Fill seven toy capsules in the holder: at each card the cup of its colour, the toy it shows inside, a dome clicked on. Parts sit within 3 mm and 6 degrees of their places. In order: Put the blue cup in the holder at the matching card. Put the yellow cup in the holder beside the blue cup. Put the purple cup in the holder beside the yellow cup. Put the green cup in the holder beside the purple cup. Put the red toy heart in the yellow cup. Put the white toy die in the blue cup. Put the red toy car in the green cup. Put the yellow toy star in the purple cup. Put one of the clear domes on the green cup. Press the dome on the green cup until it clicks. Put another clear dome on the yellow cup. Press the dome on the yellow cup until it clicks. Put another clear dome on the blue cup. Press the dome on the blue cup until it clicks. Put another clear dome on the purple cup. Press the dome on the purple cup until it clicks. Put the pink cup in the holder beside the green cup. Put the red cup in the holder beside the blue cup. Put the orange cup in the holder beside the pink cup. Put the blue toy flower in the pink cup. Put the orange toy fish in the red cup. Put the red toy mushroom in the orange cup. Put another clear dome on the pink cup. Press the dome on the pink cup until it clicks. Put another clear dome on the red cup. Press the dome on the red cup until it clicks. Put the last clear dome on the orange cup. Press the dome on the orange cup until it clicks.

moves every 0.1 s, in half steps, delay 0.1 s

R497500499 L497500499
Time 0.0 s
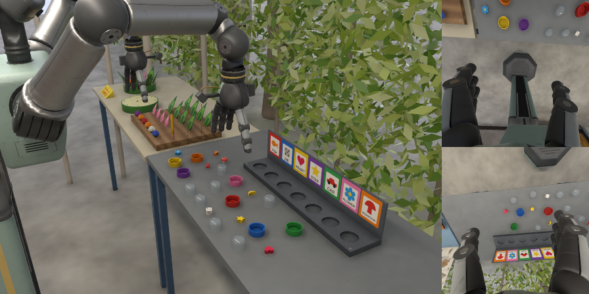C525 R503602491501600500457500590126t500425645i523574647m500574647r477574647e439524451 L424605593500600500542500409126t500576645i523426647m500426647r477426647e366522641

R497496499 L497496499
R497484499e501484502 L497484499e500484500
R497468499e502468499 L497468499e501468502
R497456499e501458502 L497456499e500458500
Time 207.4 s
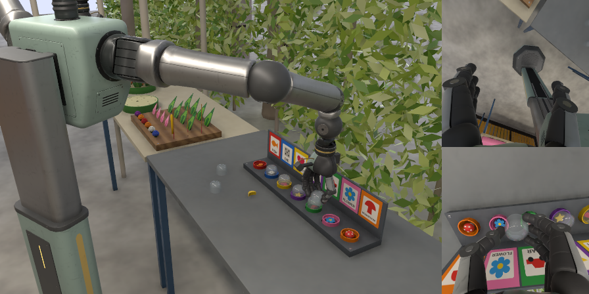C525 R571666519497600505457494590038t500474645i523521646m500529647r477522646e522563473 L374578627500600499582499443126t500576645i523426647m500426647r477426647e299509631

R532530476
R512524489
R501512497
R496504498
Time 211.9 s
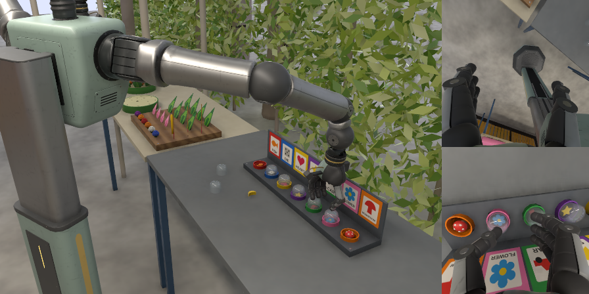C525 R576672521495599513458486589049t500468643i523534647m500535646r477534646e524566478 L373578627501600499582499443126t500576645i523426647m500426647r477426647e299509631

R495488503t500493504
R497484499
Rt500498501
Rt500502499
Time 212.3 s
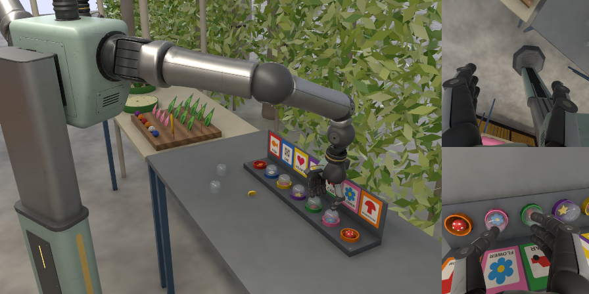C525 R576670522493599514457484589056t500462646i523534647m500535646r477534646e524565476 L374578627500600499582499443126t500576645i523426647m500426647r477426647e299509631

hold
R497500499
R487494506
R473488514t500498500i500502500m500502500r500502500
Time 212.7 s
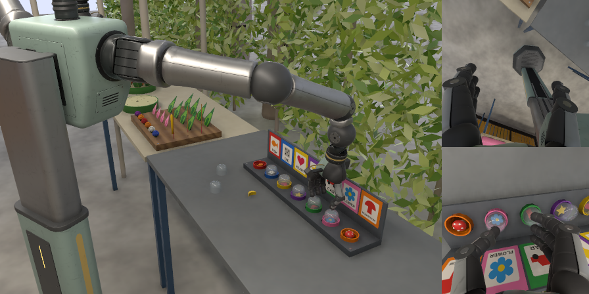C525 R575669522493599515457483589054t500463645i523534647m500535646r477534646e523565476 L374578627500600499582499443126t500576645i523426647m500426647r477426647e299509631

R450486527t500498500
R429490538497500499500r500502500
R418494546496500498500
R413496550
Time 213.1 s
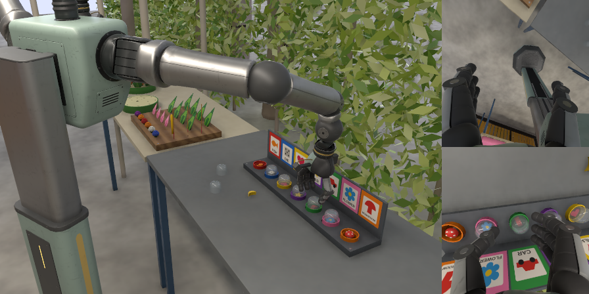C525 R565667527493599514457484589056t500462645i523536646m500536646r477536646e522563472 L374578627500600499582499443126t500576645i523426647m500426647r477426647e299509631

R411498551497500499500
R411500551497500499500
R411502551497500499500
R411500551497500499500
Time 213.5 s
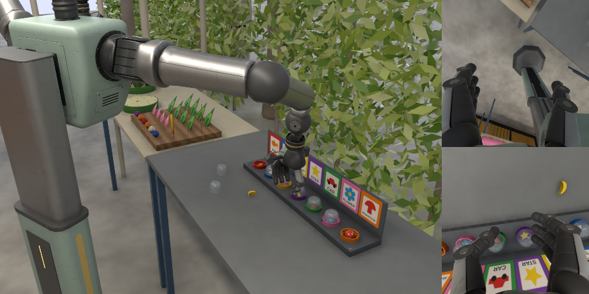C525 R546667539495599512457487589057t500462645i523536646m500536646r477536646e521563471 L374578627500600499582499443126t500576645i523426647m500426647r477426647e299509631

R409500552497500499500
R410500549497500499500e515508536
R412500548e516508545
R413500550499500498500e516514552
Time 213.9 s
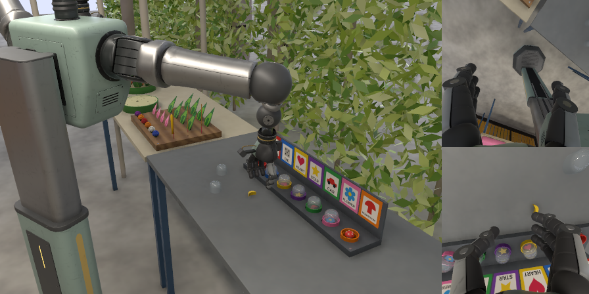C525 R526667550496599509457490590057t500462645i523536646m500536646r477536646e524565477 L374578627500600499582499443126t500576645i523426647m500426647r477426647e299508631

R411502551496500498500e518520563
R411504551e517518575
R413508550497500499500e513524580
R413512547497500499500e508530586
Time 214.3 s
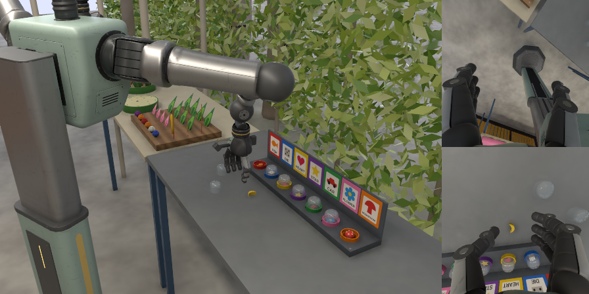C525 R507667561497600507457492590057t500462645i523536646m500536646r477536646e528568490 L374578627500600499582499443126t500576645i523426647m500426647r477426647e299509631

R423522540497500499500e503530583
R438528533
R460528520499500498500
R483522507
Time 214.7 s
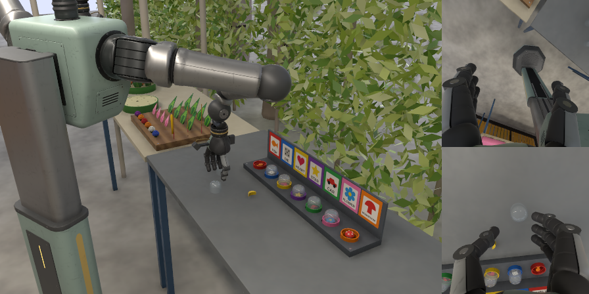C525 R491671570498600505457494590057t500462645i523536646m500536646r477536646e528575508 L374578627500600499582499443126t500576645i523426647m500426647r477426647e299508631

R494514499
hold
R499500498
hold
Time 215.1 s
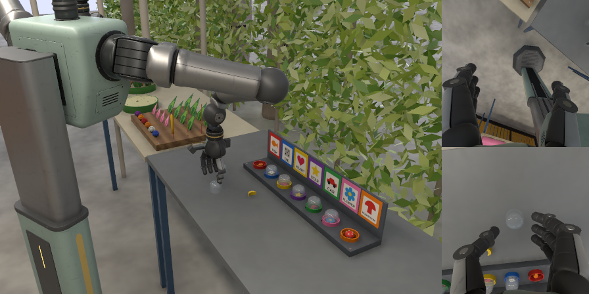C525 R489674571498600505457495590057t500462645i523536646m500536646r477536646e528577511 L374578627500600499582499443126t500576645i523426647m500426647r477426647e299509631

hold
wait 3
R501510497
R502522499
R501534497
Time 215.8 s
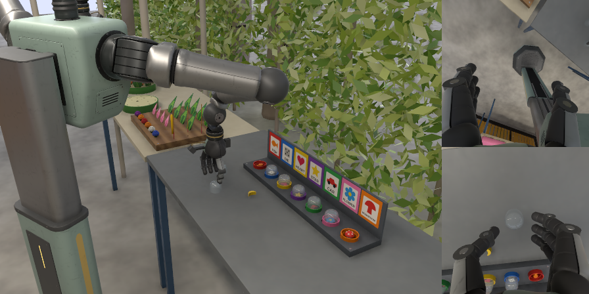C525 R489675571498600505457495590057t500462645i523536646m500536646r477536646e528578511 L374578627500600499582499443126t500576645i523426647m500426647r477426647e299509631

R499540498t500502500i500498500m500498500r500498500
R498532497t500505500i500495500m500495500r500495500
R499520498500500500500t500509500i500491500m500492500r500492500
R499510498t500511500i500489500m500489500r500489500
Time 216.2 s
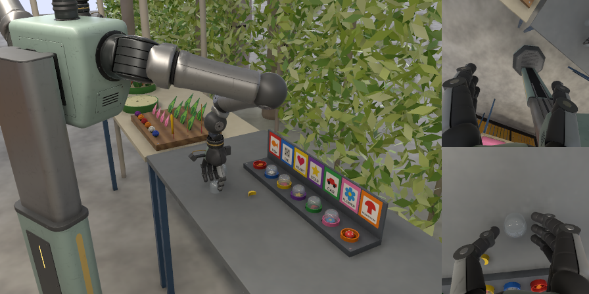C525 R489682571498600505457495590054t500463645i523535647m500535646r477535646e527581512 L374578627500600499582499443126t500576645i523426647m500426647r477426647e299509631

Rt500512500i500488500m500488500r500488500
Rt500512500i500489500m500489500r500489500
Rt500502499i500501500m500500499r500502500
Rt500504497i500503499m500498498r500503499
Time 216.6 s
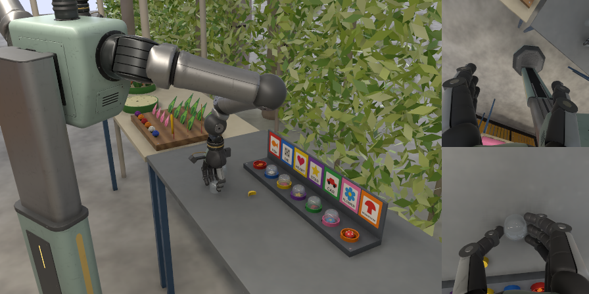C525 R489684571498600504457495590038t500472646i523522647m500528647r477522647e527582512 L374578627500600499582499443126t500576645i523426647m500426647r477426647e299509631

Rm500496498
R499498498t500508498i500497499m500491498r500497499
R499484498t500507499m500491499
R501466502
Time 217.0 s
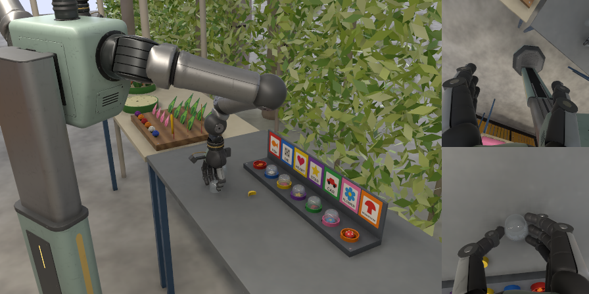C525 R489684571498600505457495590039t500473644i523524646m500529647r477524646e527582512 L374578627500600499582499443126t500576645i523426647m500426647r477426647e299509631

R511442509
R523428520m500490498
R545434537e508462509
R564450551e506464520
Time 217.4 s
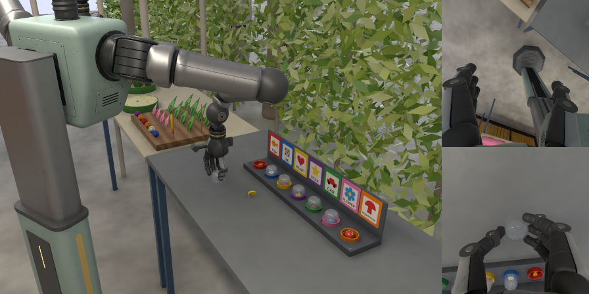C525 R492672574498600505457495590038t500474645i523521646m500529647r477521645e528577511 L374578627500600499582499443126t500576645i523426647m500426647r477426647e299509631

R574470559
R577484564
R576494562
R578502561
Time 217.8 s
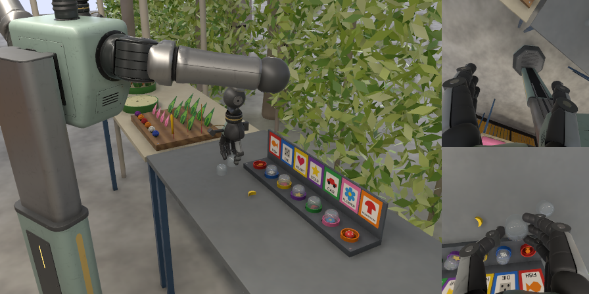C525 R508664587498600504457495590038t500474645i523521646m500529647r477521645e529571517 L374578627500600499582499443126t500576645i523426647m500426647r477426647e299509631

R579508563503500501500
R575514560
R566526552
R553534539e485504553
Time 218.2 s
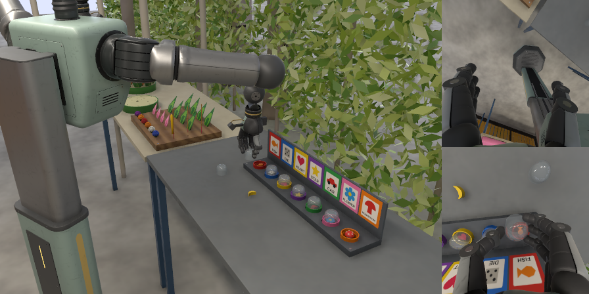C525 R525665601497600505457494590038t500474645i523521646m500529647r477521645e527572528 L374578627500600499582499443126t500576645i523426647m500426647r477426647e299509631

R532532522e489506537
R514522510
R503514501
hold
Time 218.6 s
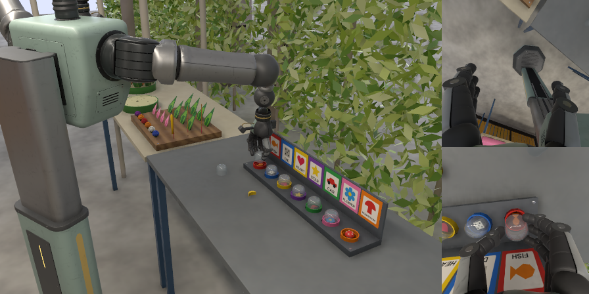C525 R533672607497600505457494590038t500474645i523521646m500529647r477521645e524574536 L374578627500600499582499443126t500576645i523426647m500426647r477426647e299509631

hold
hold
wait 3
R497504499
R497510502
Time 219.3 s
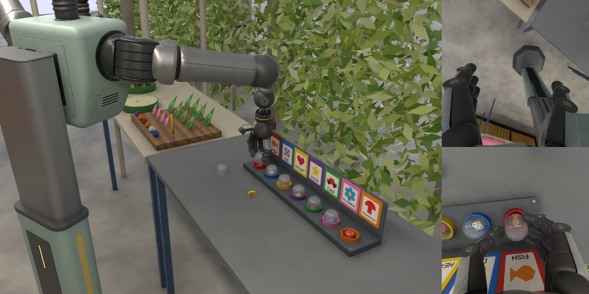C525 R533672607497600505457494590038t500474645i523521646m500529647r477521645e524574536 L374578627500600499582499443126t500576645i523426647m500426647r477426647e299509631

R498512501
R499508498501500502500
R499506498
R499506498
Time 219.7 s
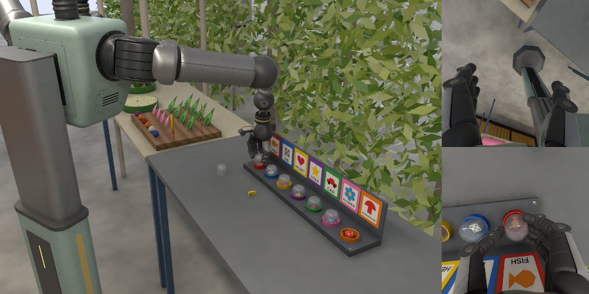C525 R533675607497600506457494590038t500474645i523521646m500529647r477521645e524575536 L374578627500600499582499443126t500576645i523426647m500426647r477426647e299509631

R499506498
hold
hold
hold
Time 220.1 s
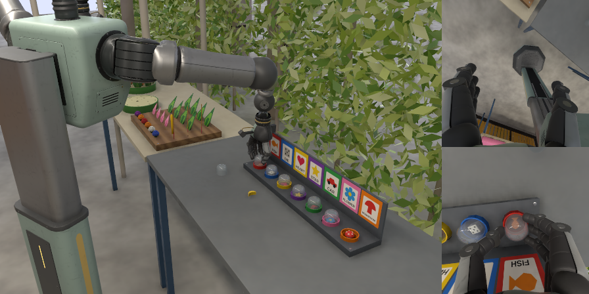C525 R533676607497600506457493590038t500474645i523521646m500529647r477521645e524576536 L374578627500600499582499443126t500576645i523426647m500426647r477426647e299509631

Rt500502500m500495499
R499498498500502500500t500499500m500499500
Ri500501500m500501500r500501500
Rm500501500
Rt500499500i500502500m500501500r500502500
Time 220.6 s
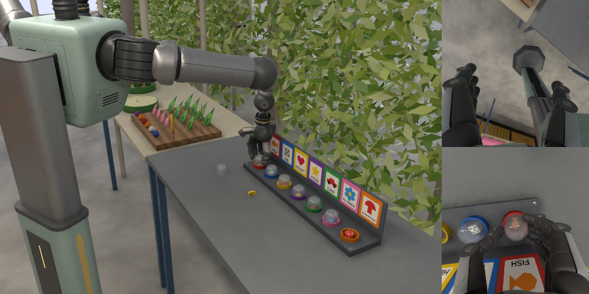C525 R533676607497600506458493591041t500472645i523521646m500530647r477522645e524576536 L374578627500600499582499443126t500576645i523426647m500426647r477426647e299509631

Ri500502500m500501500r500502500
Rt500495500i500506500m500505500r500506500
R499498498t500492500i500511501m500507500r500510501
R499480498503500501500t500493500i500510501m500505500r500510501
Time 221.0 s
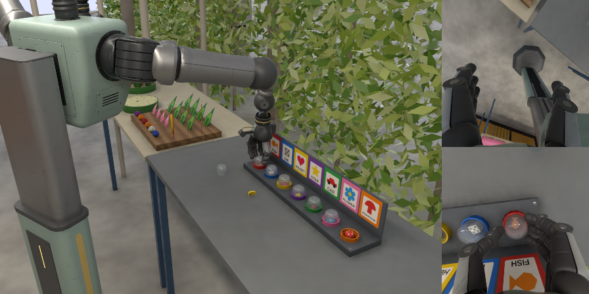C525 R533675607497600506458493591046t500470645i523525646m500533647r477525646e524576536 L374578627500600499582499443126t500576645i523426647m500426647r477426647e299509631

R498462504507500503500i500508501
R489464522511500505500m500499499
R478478539512498504500m500498499r500502500
R480492538509498503500
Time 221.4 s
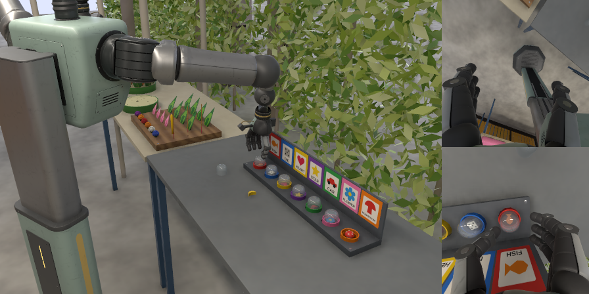C525 R531669611494599512458487590054t500465645i523534647m500536647r477533646e525574534 L374578627500600499582499443126t500576645i523426647m500426647r477426647e299509631

R486498526
R493500512503500501500
hold
hold
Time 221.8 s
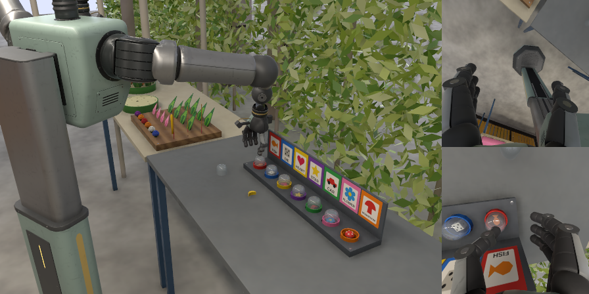C525 R529668616493599515458484589053t500464645i523534647m500535646r477534646e524574536 L374578628500600499582499443126t500576645i523426647m500426647r477426647e299509631

R499500498
R499502498
R499514498
R499526498
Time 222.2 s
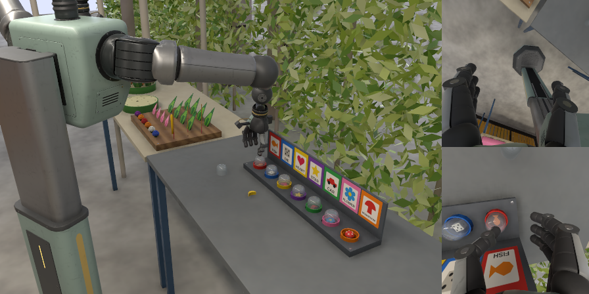C525 R529669616493599515458483589053t500464645i523534647m500535646r477534646e524574536 L374578627500600499582499443126t500576645i523426647m500426647r477426647e299509631

R499530498
R498538497
R499536498t500498501
R497530499t500496502
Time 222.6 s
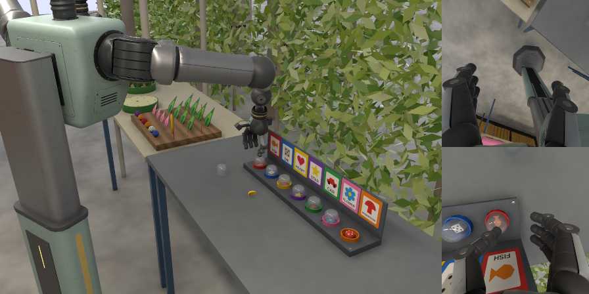C525 R529671615495599514458485589050t500467643i523534647m500535646r477534646e523575538 L373578627500600499582499443126t500576645i523426647m500426647r477426647e299508631

R497510499t500495503
R497490499
R499486498t500496503
hold
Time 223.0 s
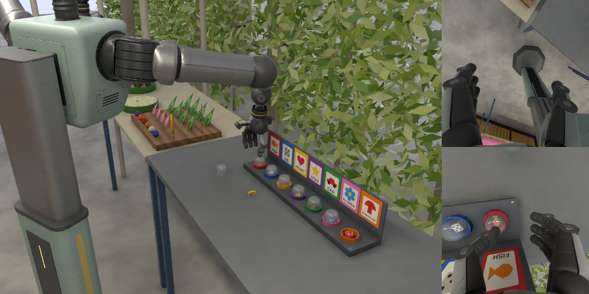C525 R529669616494599514457485589054t500463645i523534647m500535646r477534646e524575537 L374579628500600499582499443126t500576645i523426647m500426647r477426647e299509631

Rt500501500
Rt500502499
R497500499t500500499i500502500m500502500r500502500
R485496496
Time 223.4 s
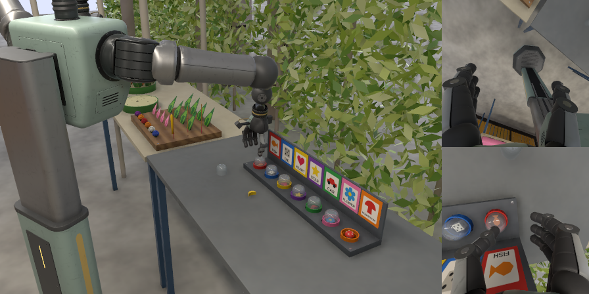C525 R529669616493599515458483589054t500463646i523534647m500535646r477534646e524575536 L374578627500600499582499443126t500576645i523426647m500426647r477426647e299509631

R468490488499500498500i500502500
R441490477496500498500
R417494470493500497500e503498493
R403500467491500497500
